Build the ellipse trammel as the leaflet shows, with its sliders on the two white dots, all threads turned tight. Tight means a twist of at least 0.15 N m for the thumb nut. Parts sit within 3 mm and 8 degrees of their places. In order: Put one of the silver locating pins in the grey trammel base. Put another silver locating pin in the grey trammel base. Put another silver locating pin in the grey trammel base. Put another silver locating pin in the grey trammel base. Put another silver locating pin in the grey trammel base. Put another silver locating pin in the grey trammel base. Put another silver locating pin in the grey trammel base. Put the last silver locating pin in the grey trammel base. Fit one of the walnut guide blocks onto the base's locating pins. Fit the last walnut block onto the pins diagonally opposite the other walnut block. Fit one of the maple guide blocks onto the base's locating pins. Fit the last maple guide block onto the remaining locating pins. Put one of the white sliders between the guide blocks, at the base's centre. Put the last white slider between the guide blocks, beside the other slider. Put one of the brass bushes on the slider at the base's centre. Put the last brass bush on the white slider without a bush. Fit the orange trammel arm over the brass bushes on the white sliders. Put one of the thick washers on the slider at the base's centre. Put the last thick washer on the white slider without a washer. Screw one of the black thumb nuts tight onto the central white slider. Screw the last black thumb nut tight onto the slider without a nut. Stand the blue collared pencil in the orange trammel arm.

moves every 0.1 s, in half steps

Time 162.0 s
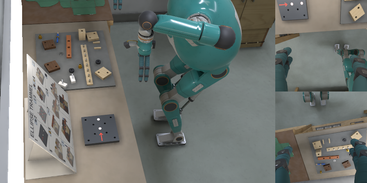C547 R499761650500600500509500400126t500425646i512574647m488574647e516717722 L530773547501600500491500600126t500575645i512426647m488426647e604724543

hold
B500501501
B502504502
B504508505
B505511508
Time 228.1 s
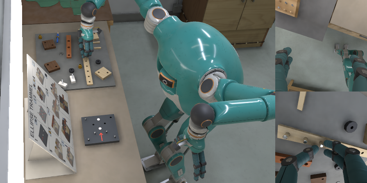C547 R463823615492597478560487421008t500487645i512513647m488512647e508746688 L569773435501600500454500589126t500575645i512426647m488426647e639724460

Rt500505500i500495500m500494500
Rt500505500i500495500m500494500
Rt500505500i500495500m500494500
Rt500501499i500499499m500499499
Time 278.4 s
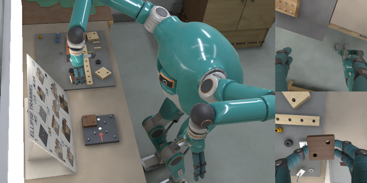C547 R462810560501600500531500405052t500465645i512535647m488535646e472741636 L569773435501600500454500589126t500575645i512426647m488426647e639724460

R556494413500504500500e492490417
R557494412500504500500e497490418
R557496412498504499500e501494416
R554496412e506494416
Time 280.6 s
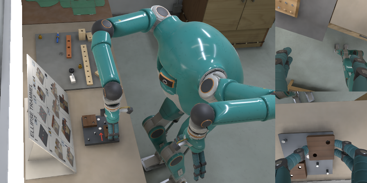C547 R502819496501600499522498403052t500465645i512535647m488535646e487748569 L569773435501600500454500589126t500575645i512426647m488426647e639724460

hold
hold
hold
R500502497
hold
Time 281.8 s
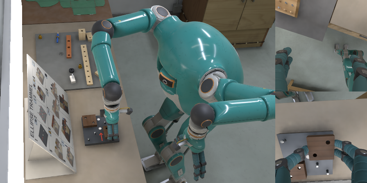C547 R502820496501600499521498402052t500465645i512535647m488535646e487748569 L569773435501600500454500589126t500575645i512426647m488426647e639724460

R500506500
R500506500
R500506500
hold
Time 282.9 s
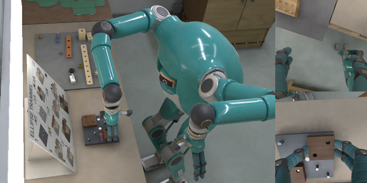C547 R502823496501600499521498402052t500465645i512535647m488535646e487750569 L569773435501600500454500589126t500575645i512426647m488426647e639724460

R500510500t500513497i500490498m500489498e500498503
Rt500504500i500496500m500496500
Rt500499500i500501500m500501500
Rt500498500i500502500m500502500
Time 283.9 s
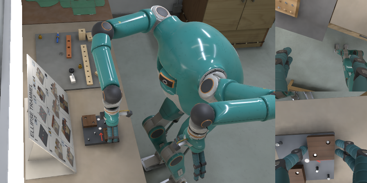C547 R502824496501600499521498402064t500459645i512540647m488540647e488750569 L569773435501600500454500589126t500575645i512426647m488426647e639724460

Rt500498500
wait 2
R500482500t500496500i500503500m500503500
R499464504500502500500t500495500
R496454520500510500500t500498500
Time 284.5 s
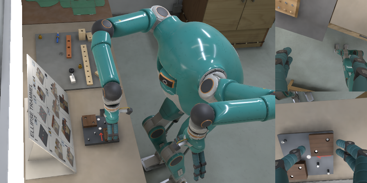C547 R502819497501600499519498402070t500455645i512542647m488542647e487748569 L569773435501600500454500589126t500575645i512426647m488426647e639724460

R493454544500518500500t500501500
R490464570500522500500e471456562
R486478590500526500500
R484488602502528501500
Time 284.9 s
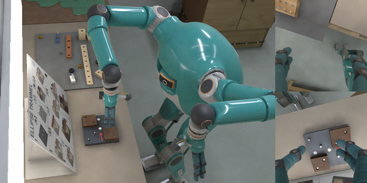C547 R499812513500600498501498400069t500456645i512542647m488542647e481739583 L569773435500600500454500589126t500575645i512426647m488426647e639724460

R484494605503530500500
R484498605503530500500e476476590
R484498605503530500500e480476597
R484498605501528498500e486482599
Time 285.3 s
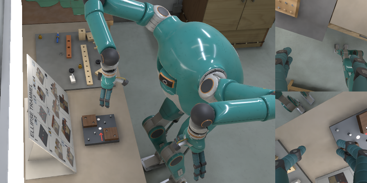C547 R496811536500600499478498402069t500456645i512542647m488542647e475734604 L569773435500600500454500589126t500575645i512426647m488426647e639724460

R483500606501528498500
R484498605503530500500
R485496603503530500500
R485498603503528500500
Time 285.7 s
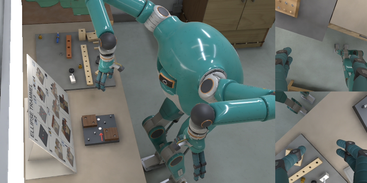C547 R493811560500600499457499410069t500456645i512542647m488542647e474732628 L569773435500600500454500589126t500575645i512426647m488426647e639724460

R484498605503528500500e520502609
R484502602503528500500e527506610
R486510593501528498500e530516600
R487524576501524498500
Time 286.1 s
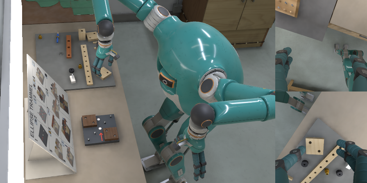C547 R489812581500600499439500421069t500456645i512542647m488542647e480735652 L569773435500600500454500589126t500575645i512426647m488426647e639724460

R491536553502520501500
R497540529502512501500
R499532510
R499518502501502498500
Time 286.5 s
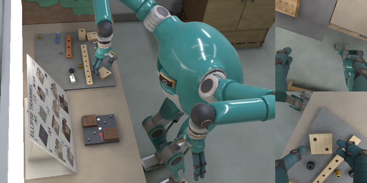C547 R489820587500600500433500426069t500456645i512542647m488542647e482739659 L569773435501600500454500589126t500575645i512426647m488426647e639724460

hold
hold
hold
hold
R500512500
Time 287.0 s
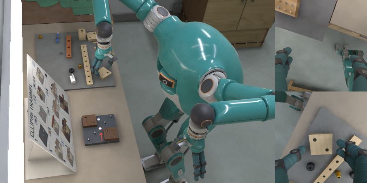C547 R488820587500600500433500426069t500456645i512542647m488542647e482739658 L569773435501600500454500589126t500575645i512426647m488426647e639724460

R500524500
R500526500
R500520500
R500512500
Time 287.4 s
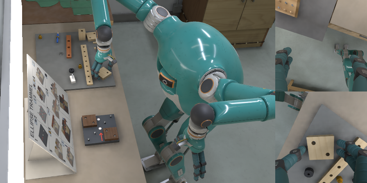C547 R489825587501600500433501426069t500456645i512542647m488542647e480741657 L569773435501600500454500589126t500575645i512426647m488426647e639724460

hold
hold
Rt500504500i500496500m500496500
Rt500505500i500495500m500495500
Rt500505500
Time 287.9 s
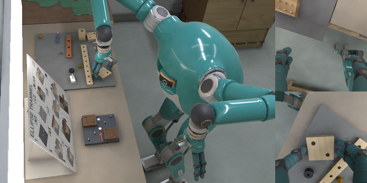C547 R488825587500600500433500426062t500460645i512540647m488539647e480741657 L569773435501600500454500589126t500575645i512426647m488426647e639724460

Rt500505500i500495500m500495500
Rt500505500i500495500m500495500
Rt500505500i500495500m500495500
Rt500500501i500495500m500499500
Rt500501500i500499500
Rt500507499i500495499m500495499
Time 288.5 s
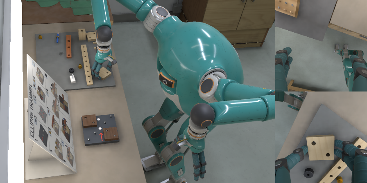C547 R488825587500600500433500426056t500463646i512536647m488536647e480741657 L569773435501600500454500589126t500575645i512426647m488426647e639724460

Rt500515497i500491498m500490498
Rt500518496i500487498m500486498
Rm500487498
Rt500518496i500486498m500486498
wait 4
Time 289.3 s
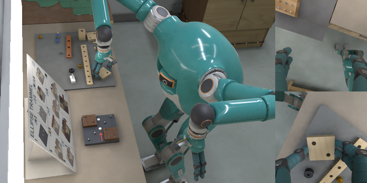C547 R488825587501600500433501426052t500465645i512535647m488535647e480741657 L569773435501600500454500589126t500575645i512426647m488426647e639724460

hold
hold
R500490500
R500480500
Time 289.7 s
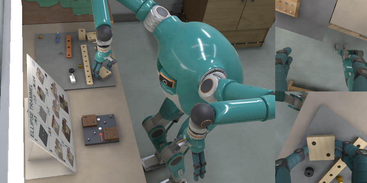C547 R488824587501600500433501426052t500465645i512535647m488535647e480741657 L569773435501600500454500589126t500575645i512426647m488426647e639724460

R500466494499494502500
R499456483500490500500e503478490
R498458456502484501500e490472457
R496466431502478501500e477474428
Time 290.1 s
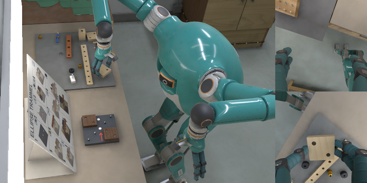C547 R488815580500600500440500420052t500465645i512535647m488535647e480737654 L569773435501600500454500589126t500575645i512426647m488426647e639724460

R495478411501476498500e472480410
R494486400498474499500
R495492395500472500500
R495494395500472500500
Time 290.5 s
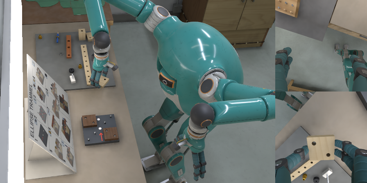C547 R487812558500600501458501409052t500465645i512535647m488535647e474734632 L569773435501600500454500589126t500575645i512426647m488426647e639724460

R495496395498472499500e492502398
R495494395497472500500e500502402
R495494395499472502500e504510403
R495496395500472500500e510514403
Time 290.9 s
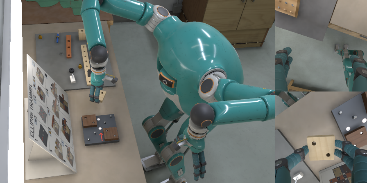C547 R486812535500600501478502402052t500465645i512535647m488535647e474735609 L569773435501600500454500589126t500575645i512426647m488426647e639724460

R495494395500472500500e517514404
R495492395497472500500
R495496398497472500500
R494498397499472502500
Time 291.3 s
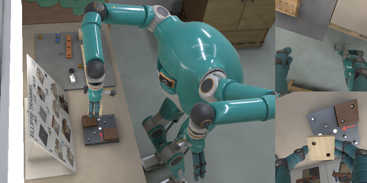C547 R484810515500600501497501400052t500465645i512535647m488535647e478740588 L569773435501600500454500589126t500575645i512426647m488426647e639724460

R495502398499474502500
R496510407497476500500
R494524427499478502500e543532431
R496534449499482502500e536528446
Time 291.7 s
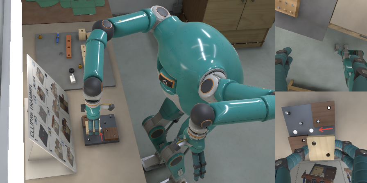C547 R483814494500600501518501402052t500465645i512535647m488535647e488748569 L569773435501600500454500589126t500575645i512426647m488426647e639724460

R497536473499490502500
R497530492499496502500
R498520499
hold
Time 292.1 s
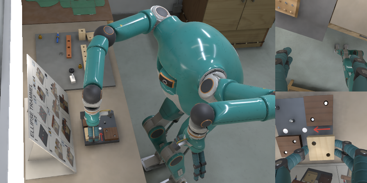C547 R483819491500600501521501402052t500465645i512535647m488535647e490752565 L569773435501600500454500589126t500575645i512426647m488426647e639724460

hold
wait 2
R499500502
R499502502
hold
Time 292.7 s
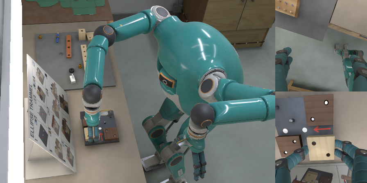C547 R483819492499600501521501402052t500465645i512535647m488535647e490752565 L569773435501600500454500589126t500575645i512426647m488426647e639724460

hold
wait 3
R500504500
R500506500
R502506501
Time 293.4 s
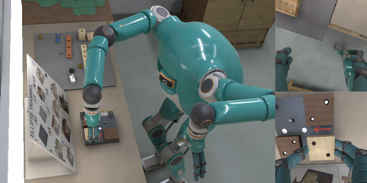C547 R483820492499600501521501402052t500465645i512535647m488535647e490752565 L569773435501600500454500589126t500575645i512426647m488426647e639724460

R502506501
R499506502
R500506500
R500504500
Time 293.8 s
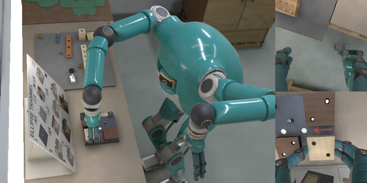C547 R483822492499600501521501402052t500465645i512535647m488535647e489753566 L569773435501600500454500589126t500575645i512426647m488426647e639724460

hold
hold
hold
hold
R500504500
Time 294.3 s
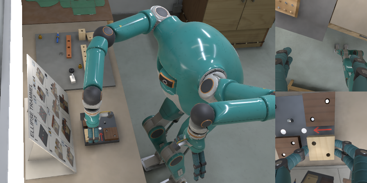C547 R483822492499600501521501402052t500465645i512535647m488535647e489753566 L569773435501600500454500589126t500575645i512426647m488426647e639724460

R500508500
R500510500
R500508500t500513497i500490498m500489498
R500506500t500504500i500497500m500496500
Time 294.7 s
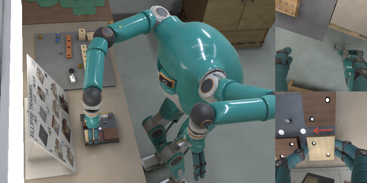C547 R483824492499600501521501402052t500465645i512535647m488535647e489754566 L569773435501600500454500589126t500575645i512426647m488426647e639724460

Rt500499500i500501500m500501500
Rt500498500i500502500m500502500
Rt500497500i500503500m500503500
Rt500496500i500504500m500504500
Rt500497500
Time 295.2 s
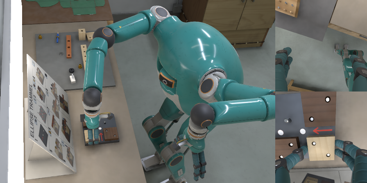C547 R483824492499600501521501402059t500461646i512538647m488538647e489755566 L569773435501600500454500589126t500575645i512426647m488426647e639724460

Ri500502500m500502500
Rt500499500
Rt500499500
hold
hold
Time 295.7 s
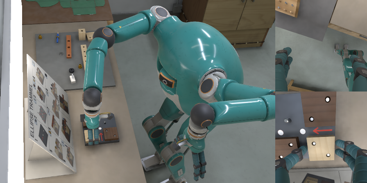C547 R483824492499600501521501402063t500460646i512540647m488540647e489755566 L569773435501600500454500589126t500575645i512426647m488426647e639724460

R500482500t500498500i500501500m500501500
R499464504
R497452521500498500500
R496452544
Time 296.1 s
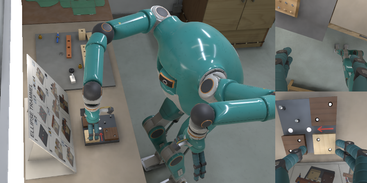C547 R483817494499600501522501402065t500458646i512541647m488540647e488751568 L569773435501600500454500589126t500575645i512426647m488426647e639724460

R493464573500498500500e456456573 Le502500501
R492480593e452460590
R490492604e454468600
R490496607500498500500
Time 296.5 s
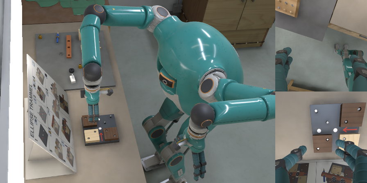C547 R481812516499600500523500403065t500458646i512541647m488541647e478742587 L569772435500600500454500589126t500575645i512426647m488426647e639724460

R490498607
R490500607501498498500
R490498607501498498500e482490603
R490500607501498498500e492486601
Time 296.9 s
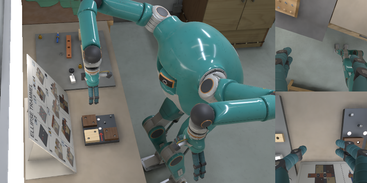C547 R479812540499600500525500403065t500458646i512541647m488541647e472739610 L569773435501600500454500589126t500575645i512426647m488426647e639724460

R491500606501498498500
R491498606501498498500
R490498607503498500500
R488498606503498500500
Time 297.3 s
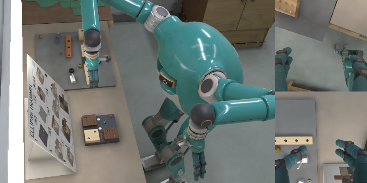C547 R477811563499600500526500403065t500458646i512541647m488541647e473739634 L569773435500600500454500589126t500575645i512426647m488426647e639724460

R491500606e528502603
R491500606500498500500e538502603
R491498606500496500500
R490498607
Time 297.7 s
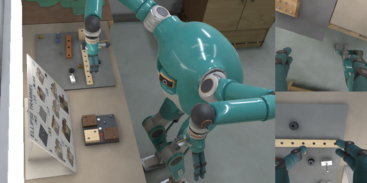C547 R475811587499600500528500404065t500458646i512541647m488541647e481740658 L569773435500600500454500589126t500575645i512426647m488426647e639724460

R488498606
R490498604503498500500
R491500606
R491498606501498498500
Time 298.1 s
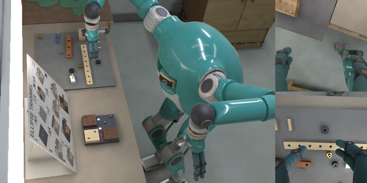C547 R472811611500600500529500404065t500458646i512541647m488541647e496744678 L569773435500600500454500589126t500575645i512426647m488426647e639724460

R491498606500498500500
R490498607500498500500e584522559
R490498607e582528552
R490500604502498501500
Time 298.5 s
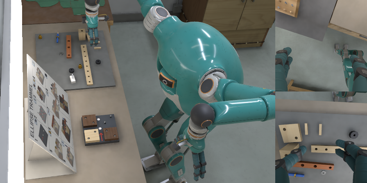C547 R470810634500600500530500405065t500458646i512541647m488541647e515749692 L569773435501600500454500589126t500575645i512426647m488426647e639724460

R489504602
R492512596501498498500
R492524577
R494536556502498501500e529510509
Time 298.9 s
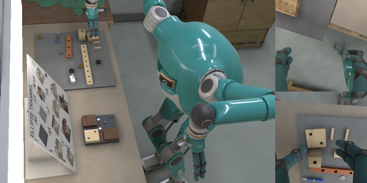C547 R469814654500600500532500405065t500458646i512541647m488541647e528752697 L569773435500600500454500589126t500575645i512426647m488426647e639724460

R497538529e515508505
R498532509e500504500
R499520502
R500506500500500500500
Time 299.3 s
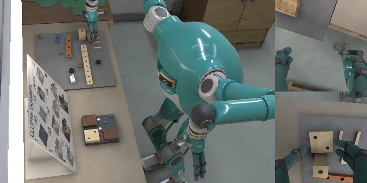C547 R468820656500600501532501405065t500458646i512541647m488541647e530753698 L569773435501600500454500589126t500575645i512426647m488426647e639724460

hold
hold
hold
R500512500
R502522501
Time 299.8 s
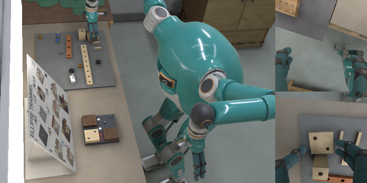C547 R468822656500600500532500405065t500458646i512541647m488541647e530753698 L569773435501600500454500589126t500575645i512426647m488426647e639724460

R502522501
R500518500
R500510500
hold
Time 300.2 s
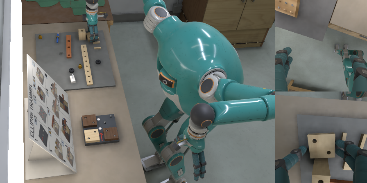C547 R469825656500600500532500405065t500458646i512540647m488541647e530752698 L569773435501600500454500589126t500575645i512426647m488426647e639724460

R500502500
Rt500505500i500495500m500495500
hold
Rt500505500i500495500m500495500
Rt500505500i500495500m500495500
Rt500501500i500495500m500495500
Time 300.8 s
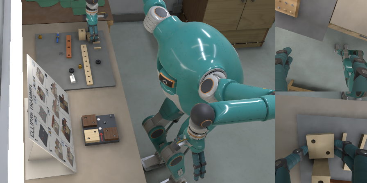C547 R469825656500600500532501405055t500463646i512535647m488535647e530752698 L569773435501600500454500589126t500575645i512426647m488426647e639724460

Rt500503500i500498500m500498500
Rt500510498i500494499m500494499
Rt500517496i500490498m500490498
Rt500518496i500488498m500488498
Rt500518496i500486497m500486497
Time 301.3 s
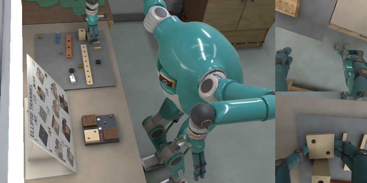C547 R469825656500600500532501405053t500465645i512535647m488535647e530752698 L569773435501600500454500589126t500575645i512426647m488426647e639724460

hold
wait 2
R500490500
R500478500
R500462500
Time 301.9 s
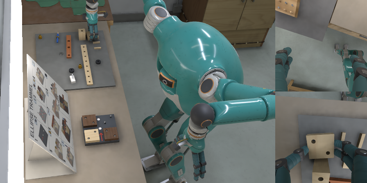C547 R469823656500600500532500405052t500465645i512534647m488534647e530752698 L569773435501600500454500589126t500575645i512426647m488426647e639724460

R500448500
R501432498e500508500
R502422491
R508434460
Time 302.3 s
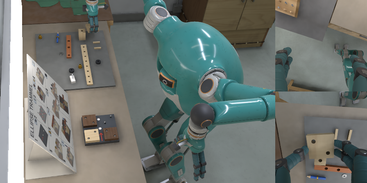C547 R469808655499600500532500405052t500465645i512534647m488534647e531753698 L569773435501600500454500589126t500575645i512426647m488426647e639724460

R516454426
R518476405501502498500
R519494398
R522504398498504499500
